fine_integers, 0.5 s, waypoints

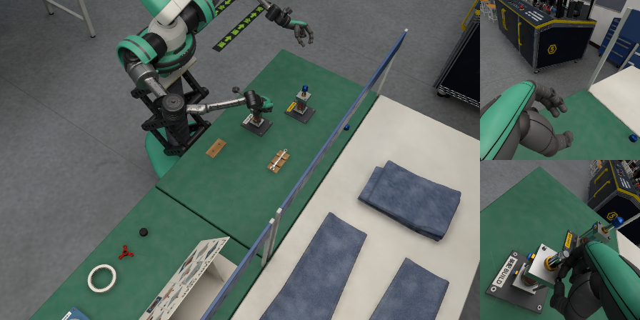R 525 44 127, -1 -1 -100, 9 100 -1, 0, tips 17 35 106, 19 56 107, 7 44 68, -10 41 60, -22 40 55. L 524 453 271, 70 -26 -67, -34 -94 1, 30, tips 15 -24 124, 24 -69 125, 6 -70 125, -10 -40 66, -21 -40 59. Base. Camera 1119 -1020 1574, -30 46 -84, 82 57 2
52531,4432,12659,-1409,-31265,123,6,1729,3507,10580,1860,5642,10727,650,4384,6785,-960,4134,6041,-2158,4024,5501,52449,45346,27053,27011,-4744,12009,3009,1514,-2432,12419,2399,-6909,12530,587,-6974,12515,-981,-3987,6598,-2109,-3954,5927,0,0,0

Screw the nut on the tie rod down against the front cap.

52429,4216,12517,-12992,-28487,135,0,1898,4521,10186,2064,4807,10322,652,4383,6589,-1010,4181,5869,-2162,4079,5379,52475,45348,27043,27017,-4741,12005,3035,1439,-2458,12398,2402,-6914,12528,590,-6968,12519,-986,-3979,6591,-2082,-3958,5938,-1,-5,-1
